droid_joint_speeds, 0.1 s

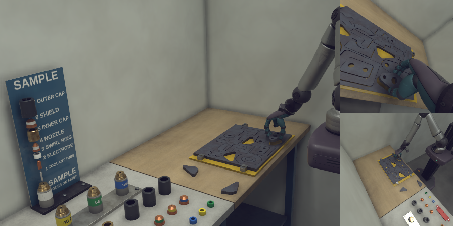R joints 70 50 25 114 -37 -11 -7, 413 -287 52, -1 1 -100, 98 -22 -1, 43, tips 15 16 124, 24 74 125, 7 74 125, -10 43 56, -22 42 51. Torso joints 788. Base. Camera -159 1220 723, 58 -75 -33, -80 -59 -6

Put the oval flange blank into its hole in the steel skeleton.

[0.00, 0.00, 0.00, 0.00, 0.00, 0.00, 0.00, 0.71, 0.000, 0.000, 0.000, 0.000, 0.000, 0.000, 0.000, 0.000, 0.000, 0.000, 0.000, 0.000, 0.000, 0.000, 0.000, 0.000, 0.000, 0.000, 0.00]
